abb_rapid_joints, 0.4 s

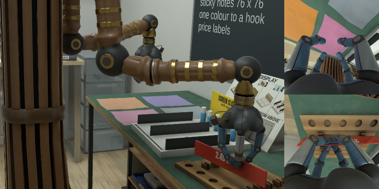R joints 0 0 37 96 0 -96 -91, 446 -516 91, 1 0 -100, 58 81 0, 7, tips 0 -16 177, 13 -3 177, -1 11 178, -11 0 178. L joints 9 -6 4 115 0 -108 152, 470 330 178, 0 0 -100, 97 -26 0, 60, tips 0 40 179, 40 0 179, 0 -40 179, -40 0 179. Torso joints 643. Base. Camera -239 -1459 548, 35 91 -23, 94 -35 4
T_ROB_R: MoveAbsJ [-0.2,-0.4,37.2,96.3,0.5,-95.6,-91.2], vmax, fine, tool0;
T_ROB_R: g_MoveTo 6.9;
T_ROB_R: Set_thumb [0.0,-15.8,177.2];
T_ROB_R: Set_index [12.7,-3.4,176.8];
T_ROB_R: Set_middle [-0.8,10.7,178.0];
T_ROB_R: Set_ring [-11.4,0.4,177.8];
T_ROB_L: MoveAbsJ [8.7,-6.4,3.9,114.7,0.4,-108.1,152.4], vmax, fine, tool0;
T_ROB_L: g_MoveTo 60.0;
T_ROB_L: Set_thumb [0.0,39.8,178.8];
T_ROB_L: Set_index [39.5,0.0,178.8];
T_ROB_L: Set_middle [0.0,-39.8,178.8];
T_ROB_L: Set_ring [-39.5,0.0,178.8];
Set_torso [642.5];
Set_base [0.0,0.0,0.0];

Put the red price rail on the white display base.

T_ROB_R: MoveAbsJ [-1.2,-4.6,35.2,104.9,3.0,-100.9,-85.7], vmax, fine, tool0;
T_ROB_R: g_MoveTo 0.0;
T_ROB_R: Set_thumb [-1.0,0.1,167.3];
T_ROB_R: Set_index [-8.3,6.7,162.8];
T_ROB_R: Set_middle [-0.1,-17.4,158.7];
T_ROB_R: Set_ring [15.6,-1.3,158.8];
T_ROB_L: g_MoveTo 60.3;
T_ROB_L: Set_index [39.9,0.0,179.0];
T_ROB_L: Set_middle [0.0,-40.1,179.0];
T_ROB_L: Set_ring [-39.9,0.0,179.0];
Set_base [0.0,0.2,0.0];
